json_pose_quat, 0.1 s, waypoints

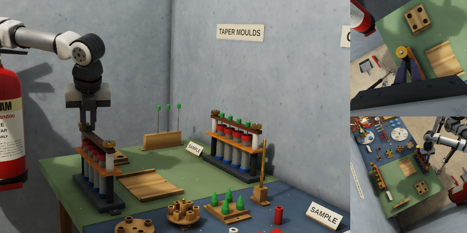R 596 -30 971, 27 25 -93, 69 -73 0, 12. Base. Camera -181 -710 1237, 86 46 -23, 48 -88 3
{"arm": {"position": [0.596, -0.030, 0.971], "rotation": [0.069, -0.912, -0.364, -0.177], "gripper": 0.012}, "base": [0.000, 0.000, 0.000]}

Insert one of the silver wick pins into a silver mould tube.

{"arm": {"rotation": [0.068, -0.912, -0.363, -0.177], "gripper": 0.028}, "base": [-0.001, 0.000, 0.000]}
